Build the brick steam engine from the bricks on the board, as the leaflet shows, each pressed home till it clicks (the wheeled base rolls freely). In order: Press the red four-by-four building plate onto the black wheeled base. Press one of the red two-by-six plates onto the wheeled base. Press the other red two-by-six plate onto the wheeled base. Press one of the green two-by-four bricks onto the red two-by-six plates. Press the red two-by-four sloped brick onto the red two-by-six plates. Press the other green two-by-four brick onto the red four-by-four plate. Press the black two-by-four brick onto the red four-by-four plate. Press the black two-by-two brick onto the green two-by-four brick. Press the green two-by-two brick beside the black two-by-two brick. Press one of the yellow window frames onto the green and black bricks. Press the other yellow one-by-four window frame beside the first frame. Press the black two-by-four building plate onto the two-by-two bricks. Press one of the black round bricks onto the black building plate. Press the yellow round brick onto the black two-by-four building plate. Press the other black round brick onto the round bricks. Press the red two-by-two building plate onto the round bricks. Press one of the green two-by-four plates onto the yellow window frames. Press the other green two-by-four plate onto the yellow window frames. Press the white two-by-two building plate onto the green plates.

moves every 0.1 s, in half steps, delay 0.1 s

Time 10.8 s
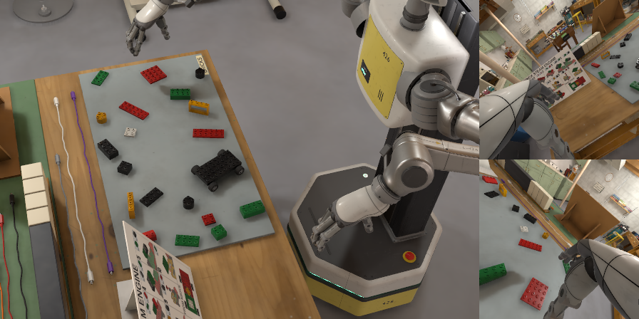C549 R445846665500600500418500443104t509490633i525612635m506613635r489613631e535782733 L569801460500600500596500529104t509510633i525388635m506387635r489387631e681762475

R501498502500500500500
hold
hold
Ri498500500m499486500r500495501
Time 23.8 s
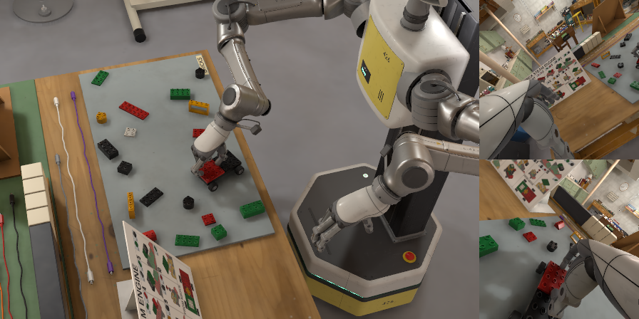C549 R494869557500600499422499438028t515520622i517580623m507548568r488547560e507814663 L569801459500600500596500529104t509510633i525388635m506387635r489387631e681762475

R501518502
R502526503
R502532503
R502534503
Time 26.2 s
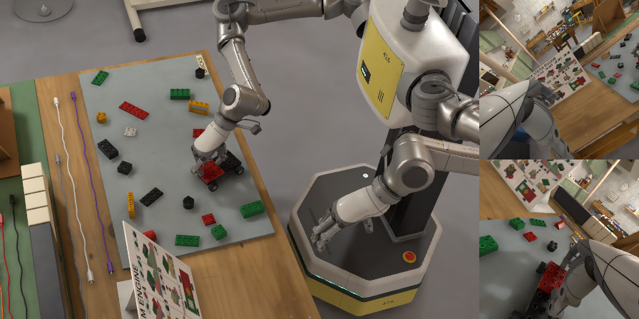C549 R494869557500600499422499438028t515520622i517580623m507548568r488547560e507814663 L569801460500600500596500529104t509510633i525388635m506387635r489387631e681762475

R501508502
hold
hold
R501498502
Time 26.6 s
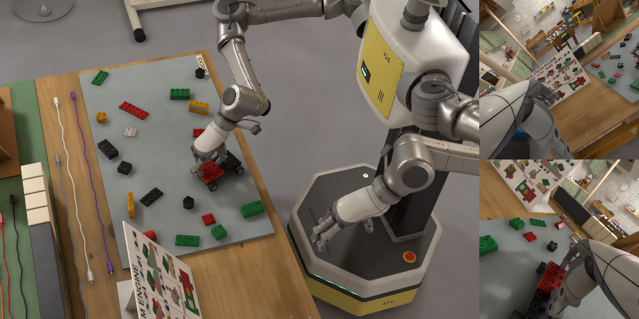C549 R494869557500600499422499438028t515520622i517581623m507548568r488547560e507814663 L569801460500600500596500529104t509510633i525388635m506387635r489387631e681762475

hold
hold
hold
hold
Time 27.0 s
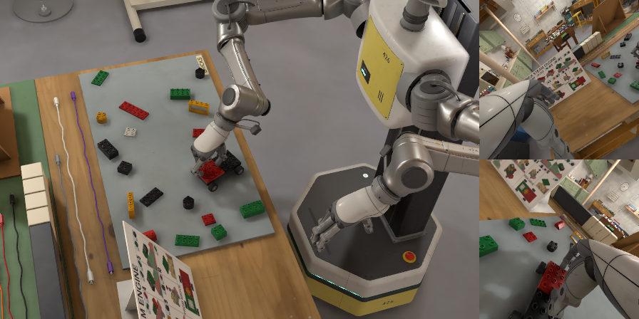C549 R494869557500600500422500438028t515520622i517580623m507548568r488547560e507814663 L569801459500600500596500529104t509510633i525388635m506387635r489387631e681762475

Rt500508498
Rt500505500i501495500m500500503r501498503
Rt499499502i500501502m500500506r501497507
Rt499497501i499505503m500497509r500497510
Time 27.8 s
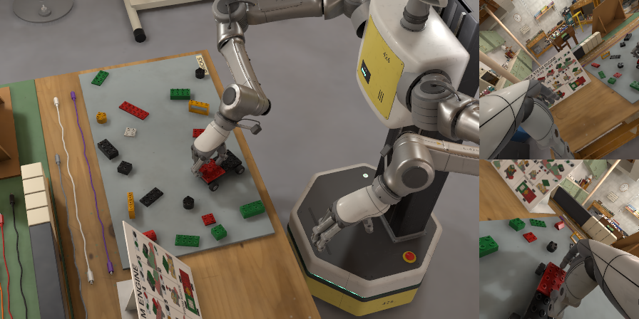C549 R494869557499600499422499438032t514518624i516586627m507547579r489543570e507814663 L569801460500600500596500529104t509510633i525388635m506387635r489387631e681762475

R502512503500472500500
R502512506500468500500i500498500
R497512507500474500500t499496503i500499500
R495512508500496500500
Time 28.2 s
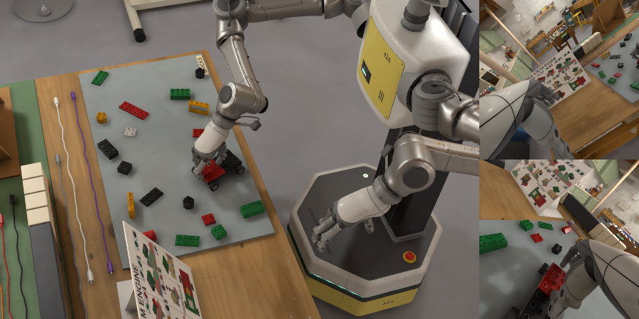C549 R495869556500600499433500426032t514518623i516587627m507547580r489544571e507812665 L569801459500600500596500529104t509510633i525388635m506387635r489387631e681762475

R495512508499518503500t498493503
R497512509499530503500
R498514508500532500500t499493502e504520481
R500514504500532500500e504518481
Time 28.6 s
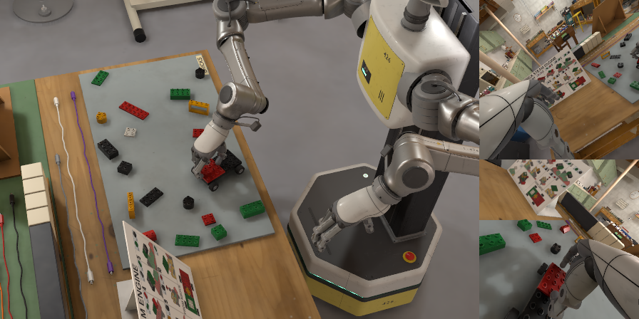C549 R494868556500600500427500432034t514516624i516586627m507547580r489544571e507813664 L569801460500600500596500529104t509510633i525388635m506387635r489387631e681762475

R501514502499532503500e504516473
R503514501499534503500t500499502
R504512500499528503500t500500502
R506512498499504503500t500500502
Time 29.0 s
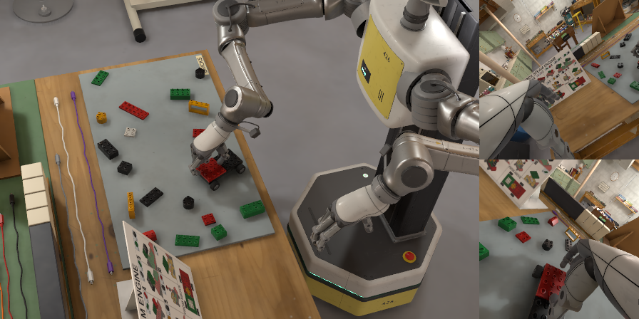C549 R493869557501600500413501451037t513513624i516586627m507547580r489544571e507815659 L569801460500600500596500529104t509510633i525388635m506387635r489387631e681762475

R507512500498480504500t500500502
R504512502497470502500
R500512504498470501500
R499508506499482503500
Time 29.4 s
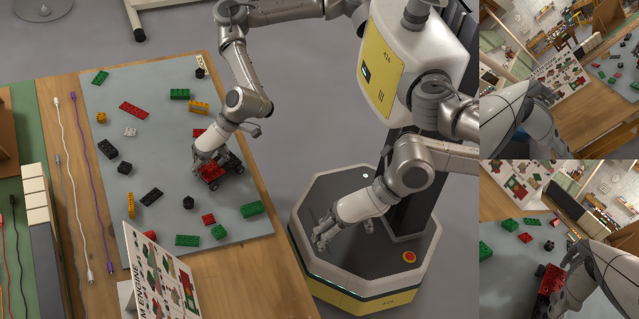C549 R494869556501600500417500444035t514516624i516586627m507547580r489544571e507815661 L569801459500600500596500529104t509510633i525388635m506387635r489387631e681762475

R499502506
R499500506t499498502
R500498504
hold
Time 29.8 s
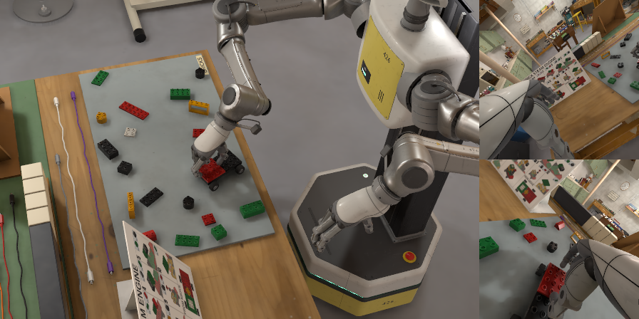C549 R494868557500600500422500438035t514515625i516586627m507547580r489544571e507814662 L569801459500600500596500529104t509510633i525388635m506387635r489387631e681762475

hold
hold
hold
R501498502
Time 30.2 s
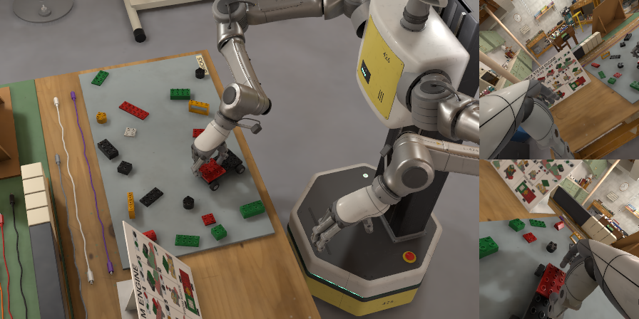C549 R494868557500600500422500438036t513515626i516586627m507547580r489544571e507814663 L569801460500600500596500529104t509510633i525388635m506387635r489387631e681762475

R501494502
R500490504
R500480514500496500500t500501499
R498476530500490500500
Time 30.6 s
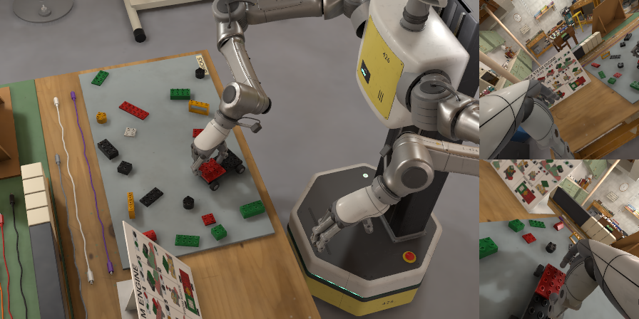C549 R494867557500600500422499438036t513514627i516586627m507547580r489544571e507813663 L569801459500600500596500529104t509510633i525388635m506387635r489387631e681762475

R493484559500476500500e498474568
R489498586500460500500e504470602
R486506600499444498500
R486512604501434497500
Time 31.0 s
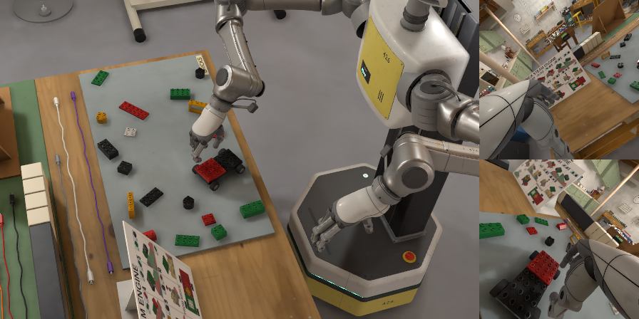C549 R491865573499600500442499418035t514516626i516586627m507547580r489544571e508807684 L569801460500600500596500529104t509510633i525388635m506387635r489387631e681762475

R487512601501432497500
R488512596501436497500
R487510587499448498500
R490510573499462498500
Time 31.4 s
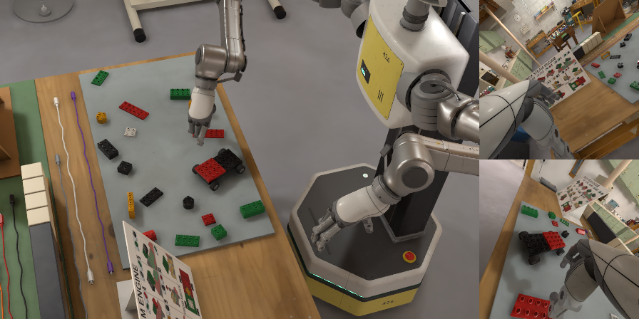C549 R489868591500600500480500402035t514516626i516586627m507547580r489544571e511798698 L569801460500600500596500529104t509510633i525388635m506387635r489387631e681762475

R493514552500478500500
R495514532500488500500
R498510516
L501498502
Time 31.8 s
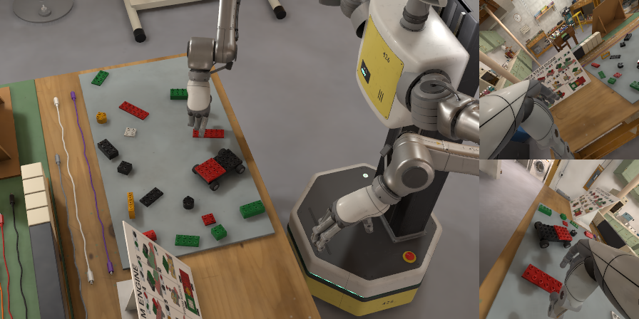C549 R487871601499600500495499400035t514516626i516586627m507547580r489544571e514794705 L569801460500600500596500529104t509510633i525388635m506387635r489387631e681762475

hold
hold
R502504503t501503497i501496496
R502508503t501504497i500495497e497502492
R501510502i500495498e497500495
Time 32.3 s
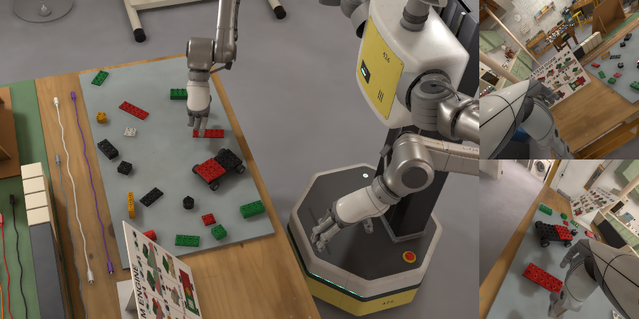C549 R487871601500600500495500400033t514516625i516585626m507547580r489544571e514794705 L569801459500600500596500529104t509510633i525388635m506387635r489387631e681762475

R503510501t500502499i500496500
R503510501500500500500i501495500
R502510503t501502500i501495500
R501506502t501503500i501495500
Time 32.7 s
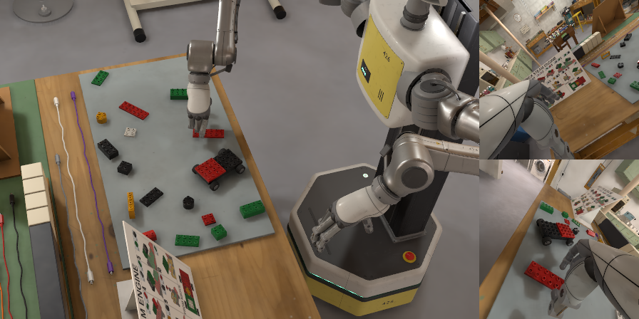C549 R488874601500600500495500400027t515520622i517578624m507547580r489544571e514795705 L569801460500600500596500529104t509510633i525388635m506387635r489387631e681761475

R501506502i500495500
R501506502t500503500i500495500
R501506502t501504500i501495500
R501506502t501505500i501495500
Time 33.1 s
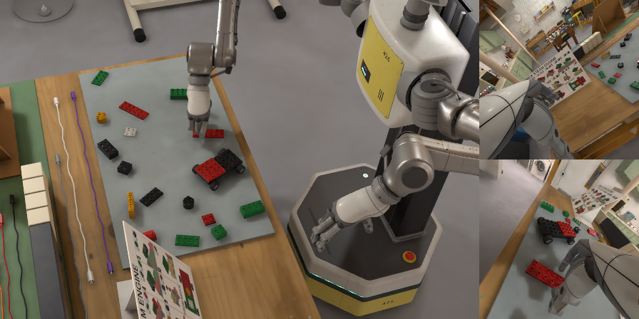C549 R487875601500600500495500400021t515523622i518572624m507547580r489544571e514796705 L569801459500600500596500529104t509510633i525388635m506387635r489387631e681761475

Rt501505500i501495500
R502502503t501505500i500495500
R502502503t501505500i500495500
R501502502t501505500i500495500
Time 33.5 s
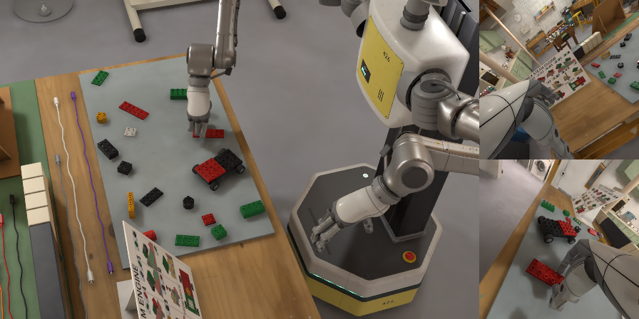C549 R487876601500600500495500400011t516529622i519566624m507547580r489544571e514796704 L569801459500600500596500529104t509510633i525388635m506387635r489387631e681761475

Rt501505500i501494500
Rt500501500i500499499
R502500503t500503499i500496498m500500499r500500499
R502498503t501506498i501494497m500500497r500500497
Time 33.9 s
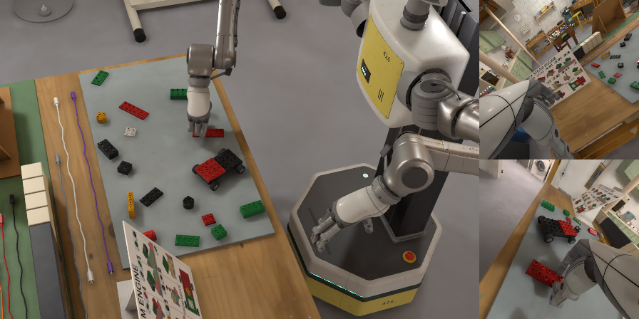C549 R487877601500600500495500400007t517532623i519563624m507547580r489544571e513797704 L569801459500600500596500529104t509510633i525388635m506387635r489387631e681761475

R503480501t500504499i501496498m500500496r500500497
R506462494500498500500r500500497
R518448472500484500500m500500497r500500497
R535446447500468500500m500500497
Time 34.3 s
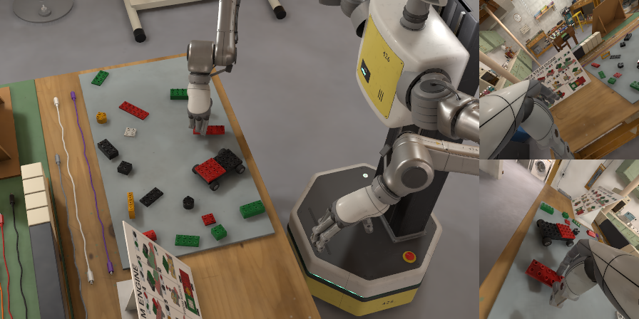C549 R488872600500600500497500400007t517532623i519563624m507547576r489544567e514795705 L569801460500600500596500529104t509510633i525388635m506387635r489387631e681761475

R548460424500452500500m500500497r500501498
R557476408500440500500t500505498i500495498m500501497r500501498
R560484404502436499500t501506498r500501498
R558488410501442497500t501507498i501494497m500501497r500501497e476520389
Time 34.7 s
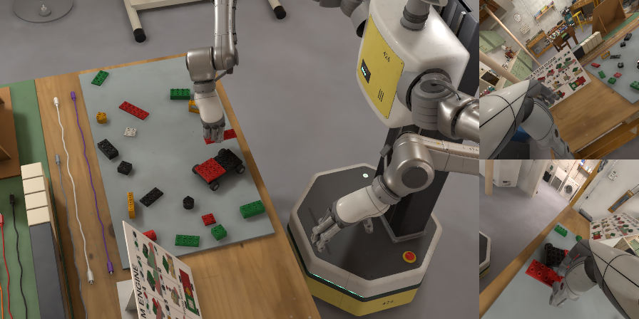C549 R499865583499600500534500406007t517532622i519563624m507548572r489545564e509792691 L569801459500600500596500529104t509510633i525388635m506387635r489387631e681761475

R551492424499454498500t501507498i502493497m500500497e484516405
R540498441500468500500t501508497i502492496r500501498e492514422
R527506461500482500500m500500498r500501498
R516512477t501508498i501492496
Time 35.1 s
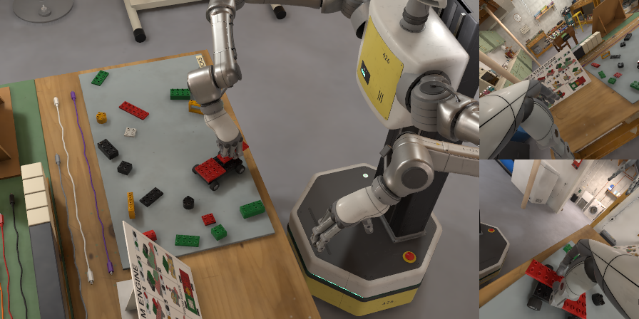C549 R508864567500600501561501421007t517532622i519563624m507548569r489546561e505796671 L569801459500600500596500529104t509510633i525388635m506387635r489387631e681763475

R507510493t501508498
Rt500506498i500494497
R501498502498500501500t500504499i500496498m500500501r500500501
Rm500500503r500499502
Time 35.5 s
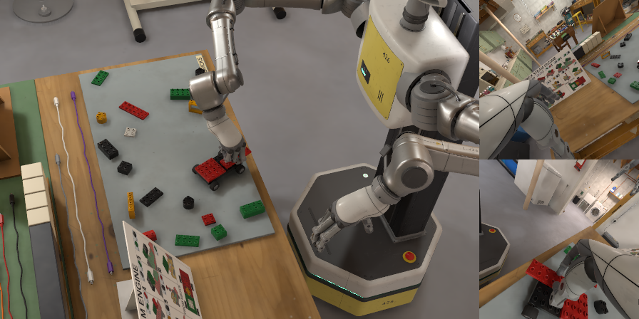C549 R510866565500600500562500421007t517532622i519563624m507548568r489546560e505797667 L569801460500600500596500529104t509510633i525388635m506387635r489387631e681762475

Rr500499503
R500504504497504499500
R500510504496506500500m500500501
R499508503
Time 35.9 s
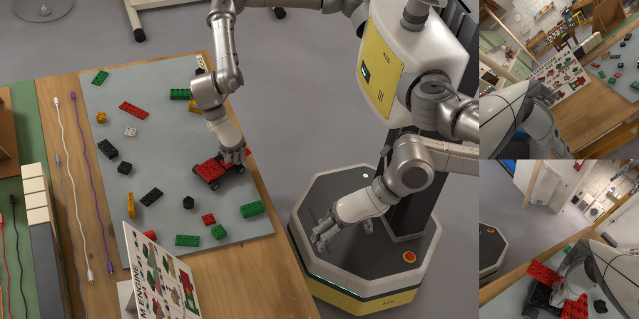C549 R510866565500600499560499420007t517532622i519563624m507548570r489546563e505798668 L569801459500600500596500529104t509510633i525388635m506387635r489387631e681762475

R498504501
Rt501505498
R501500502r500500499
R501502502i501495498m500500499
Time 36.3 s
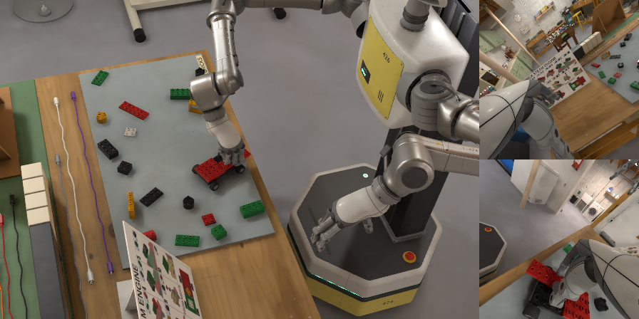C549 R509868565500600498560499420007t517532622i519563624m507548571r489546563e505799668 L569801459500600500596500529104t509510633i525388635m506387635r489387631e681762475

R501502502
Ri501494497
Rm500500499r500501499
Rt500504499i500496498
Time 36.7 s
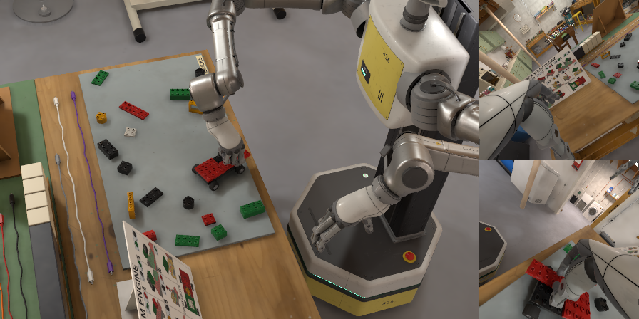C549 R509868565500600498560499420007t517532622i519563624m507548570r489546562e505799668 L569801459500600500596500529104t509510633i525388635m506387635r489387631e681762475

Rm500500501r500500501
Rm500500502r500499502
R501504502
R501512502
R502518503i501496499m500500501
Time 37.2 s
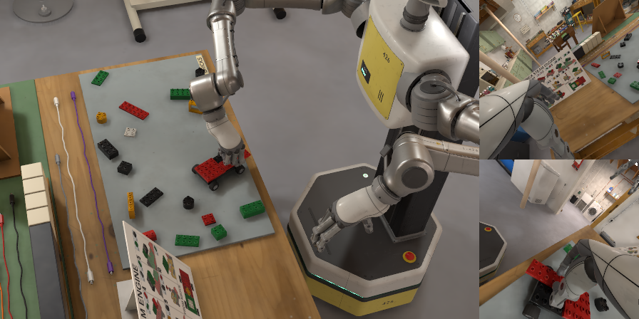C549 R509868565500600498560499420007t517532622i519563624m507548571r489545563e505799668 L569801459500600500596500529104t509510633i525388635m506387635r489387631e681762475

R502524503t501506499i501496499
R502528503i501495499m500500499r500500499
R500528504t501508499i501494498m500500498r500501498
R500526504t501509499i501493498m500501497
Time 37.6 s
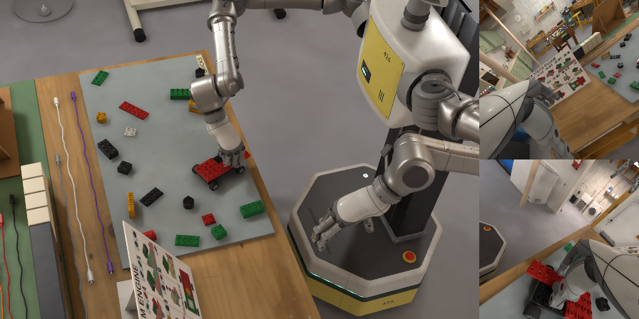C549 R509870565500600498559499420008t517531621i519562622m507548571r489545563e505801668 L569801460500600500596500529104t509510633i525388635m506387635r489387631e681762475

Rt501509499r500501498
R503518505t501509499
R503510505t501509499m500500499
R500502504t501509499
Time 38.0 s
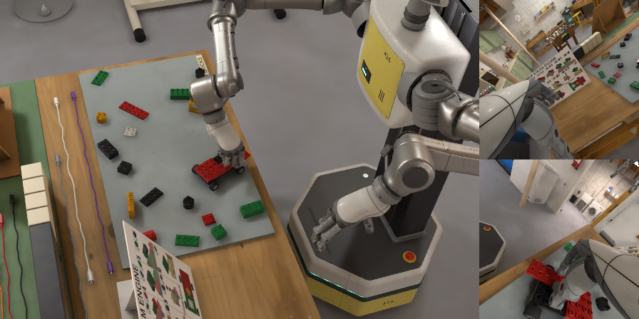C549 R509870565500600498559499420009t517531621i519562622m507549568r489547561e505801668 L569801460500600500596500529104t509510633i525388635m506387635r489387631e681762475

R500496504e500496500
R502496503e500494500
Rt500508498e500496496
Rt500505498i501495498
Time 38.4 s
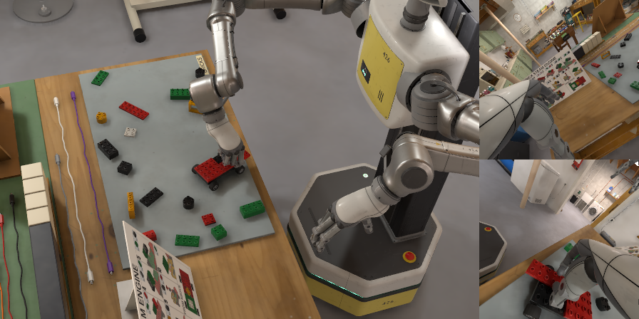C549 R509869565500600498560499420008t517532622i519563623m507549568r489547561e505800668 L569801459500600500596500529104t509510633i525388635m506387635r489387631e681762475

Rt500504499i500496499m500500502r500499501
Rt500504499m500499503r500499502
Rt500504499m500499503r500499502 Lm500501500
Rr500499502 Li497500500m499516499r500509501
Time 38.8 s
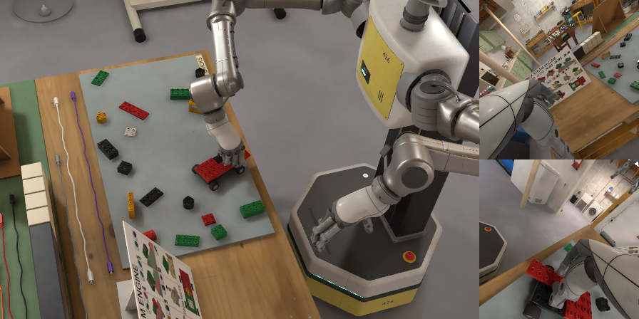C549 R509869565500600498560499420007t517532622i519562624m507548569r489546562e505799668 L569801459500600500596500529104t509510633i525388635m506387635r489387631e681762475

Li494500500m498543486r499540495
Li493500500m500557462r500566467
Li495500500m502543450r500554446
Lm502519463r502524453
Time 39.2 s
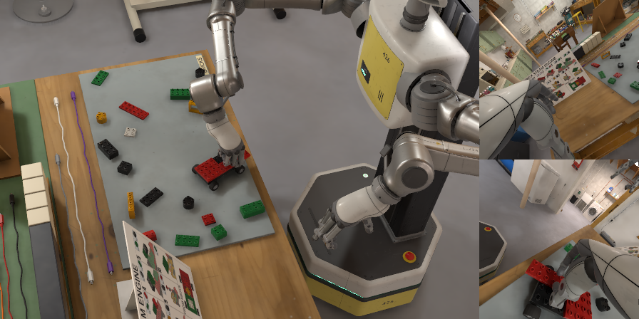C549 R509869565500600498560499420007t517532623i519562624m507548571r489545564e505799668 L569801459500600500596500529084t509510633i519388634m504434618r487433622e681762475

Li499500500r501503475
Lm500501495r501500491
Lr500500496
Rt500504499i501497498m500500501 Lt501498501
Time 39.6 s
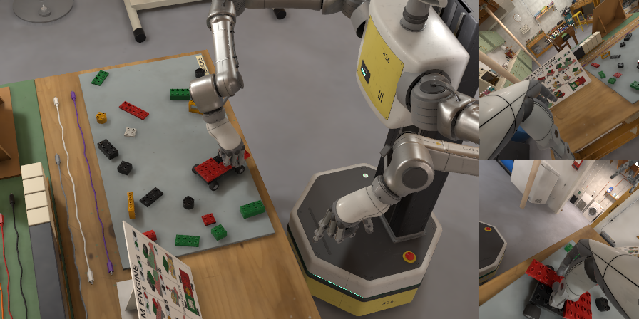C549 R509869565500600498560499420007t517532623i519562624m507548571r489545564e505799668 L569801459500600500596500529074t509510633i517388634m507453581r489457573e681762475

Rt500502499i500498499 L496506512500502500500t501494501i500503501
R502496503t500499500i500500501m500500499 L489518524500506500500t501491501i499507501
R501494502i500501500m500500499 L477534541500516500500t502490500i500510501
R501490502 L466550558500524500500i500510500
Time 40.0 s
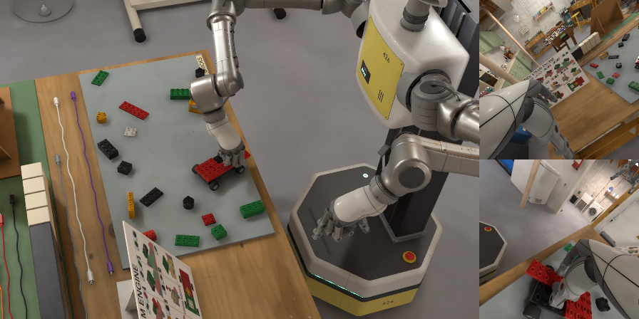C549 R509869565500600498560499420007t517531622i519562624m507548571r489545564e505799668 L568803462500600500596500527067t509505634i516392635m507453580r489457572e680762475

R493484507500502500500t500498500i500502499m500500501 L457562570500534500500i500509500
R480474517500504500500t499495500i499508500m500500505r500499504 L451568579501542502500t501498499i500509497
R457476537500512500500t499492500i499511500m500500506r500499506 L449572583501548502500t501494499i500510493
R430486557500524500500t499492500i499512500m500500506 L450572585501552502500t502491496i500510490
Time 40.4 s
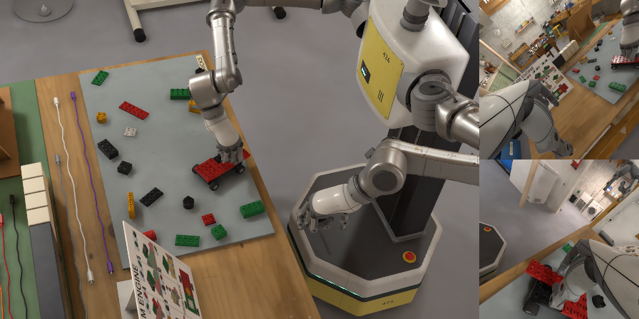C549 R507866566500600498559499419011t516529622i519566623m507547572r489544565e505797670 L558816475501600500600499503052t511497634i516406635m507453580r489457572e672763470

R407498574500536500500t499495500i499507500m500500504r500500503e508494564 L450574585501556502500t502490492i500509491
R398504582500544500500t500499500m500500503r500500502e510488567 L450572585501558502500t503491490i501509495
R397506583500550500500t500501500e512490563 L449574583501560502500t502491492i501510498
R396506582502556499500t501502500e514490555 L449572583501558502500t502490496i501510500
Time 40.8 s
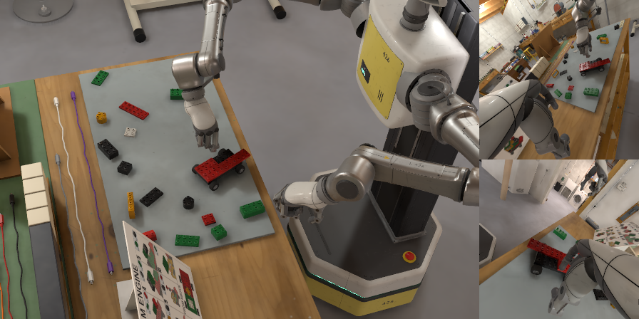C549 R489865580499600498537499407024t515522622i517577624m507547579r489544570e507795683 L547832493501600500593499464032t514484626i517419624m507453580r489457572e655766463

R396506582502558499500e514486548 L449572583501556502500t501492499i500505500
R397506583501560502500 L449574583501554502500t501494500i501505500
R397506583501558502500 L451572582501550502500t501496500e376548499
R394506583501558502500 L452570581498544501500e381548508
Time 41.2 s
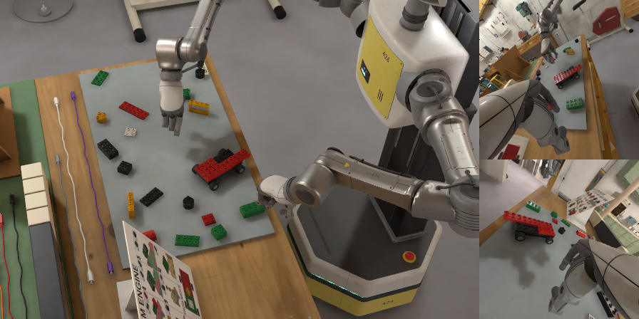C549 R466866597500600500496500400022t515524622i517577624m507547580r489544571e510792694 L536848510500600500570500429018t516475622i518428624m507453580r489457572e630775459

R396504582501554502500 L457560570498534501500t501496500
R399504579501548502500 L466552558501524502500t501495500
R409506573501540502500 L477542541501516502500t500499500
R422506560501530502500 L486532526501510502500t500495499i500507498m500500499r500500498
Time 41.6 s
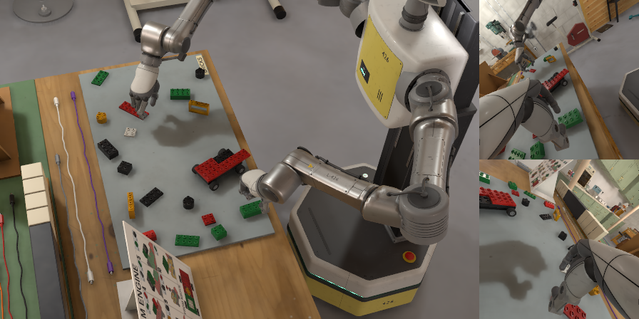C549 R443868615501600500458500409022t515524622i517577624m507547580r489544571e511792699 L526862525501600500548500413012t516470622i518431623m507453580r489457572e609785461

R443508544501520502500e492514484 L493518512t500498500i499501500m500500501r500500499
R464512528501512502500e494510483 L500506504t500495499i500503499m500500499
R481508515 L503500501t500500501i500497501m500500501r500500501
hold
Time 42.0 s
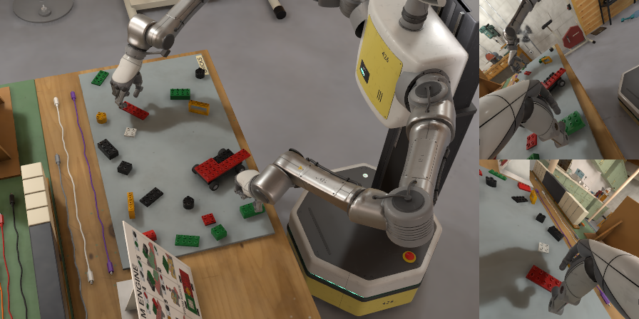C549 R430870625501600500443501418022t515524622i517577624m507547580r489544571e511795697 L524867528500600501544500410007t517466622i518433623m507453580r489457571e604789462

hold
Lt500501500
R503498501
R503502501t500502500i500498500
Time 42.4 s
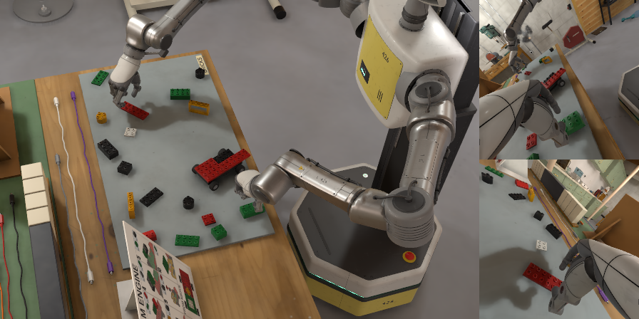C549 R429871626501600500443501418022t515524622i517577624m507547580r489544571e510795697 L524867528500600501545501410009t517467622i519431624m507453580r489457571e604789462

R503512501t501505500i501495500
R502520499t501505500
R502520499t501505500i501495500
R502516499t501505500i500495500
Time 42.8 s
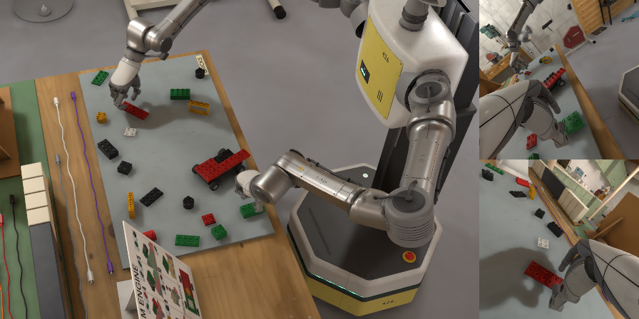C549 R429874626501600500443501418015t516528622i518573624m507547580r489544571e510797696 L524867528500600501545501410009t517467622i519431624m507453580r489457571e604789462

R503512501499502503500t501505500i500495500
R503508501t501505500i500495500
R504504502500500500500t501505500i501495500
R503502501t501505500i501495500
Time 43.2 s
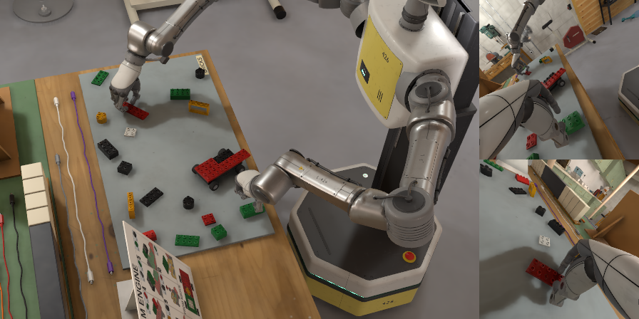C549 R429877626500600500442500418006t517535622i518566624m507547580r489544571e510799696 L524867528500600501545501410009t517467622i519431624m507453580r489457571e604789462

Rt500501500i500499500
Rt500504498i500496498
Rt501507497i501494496m500500497r500500497
Rt501509497i502492496
R504494500t501509498m500500496r500500497
R506474498t501508498i501492497m500500497r500500497
